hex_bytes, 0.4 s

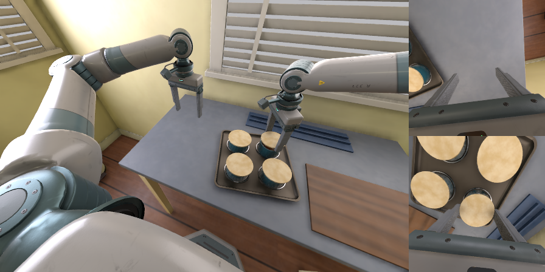R 284 420 372, 12 99 1, -5 0 100, 91. L -72 376 504, 1 100 0, -89 0 45, 103. Base. Camera 503, 0 73 68, 100 0 0

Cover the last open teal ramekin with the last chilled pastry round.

8178068818008008004B480080080080080080032C800800800
